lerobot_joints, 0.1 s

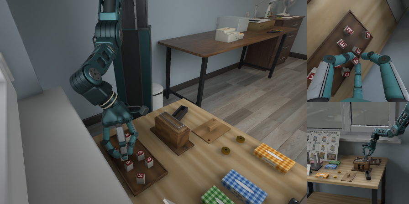R joints -1 29 54 34 -91 26, 585 96 58, 46 20 -87, 74 -63 25, 23, tips 0 -21 152, 16 9 151, -18 10 152. Torso joints 730. Base. Camera 943 224 470, -85 -8 -53, -8 100 -2
{"j1.pos": -0.7, "j2.pos": 28.9, "j3.pos": 53.9, "j4.pos": 33.8, "j5.pos": -90.8, "j6.pos": 26.3, "grip.pos": 16, "thumb_x.pos": 0.0, "thumb_y.pos": -21.0, "thumb_z.pos": 151.6, "index_x.pos": 16.0, "index_y.pos": 9.2, "index_z.pos": 150.8, "middle_x.pos": -17.5, "middle_y.pos": 10.1, "middle_z.pos": 151.8, "t1.pos": 730.4, "forward.pos": 0.0, "left.pos": 0.0, "turn_left.pos": 0.0}

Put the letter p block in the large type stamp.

{"j1.pos": -0.7, "j2.pos": 28.9, "j3.pos": 54.3, "j4.pos": 33.8, "j5.pos": -91.1, "j6.pos": 26.5, "grip.pos": 13, "thumb_x.pos": 0.0, "thumb_y.pos": -19.4, "thumb_z.pos": 151.0, "index_x.pos": 15.5, "index_y.pos": 9.2, "index_z.pos": 150.7, "middle_x.pos": -15.8, "middle_y.pos": 9.1, "middle_z.pos": 150.9, "t1.pos": 757.5, "forward.pos": -0.2, "left.pos": 0.0, "turn_left.pos": 0.0}
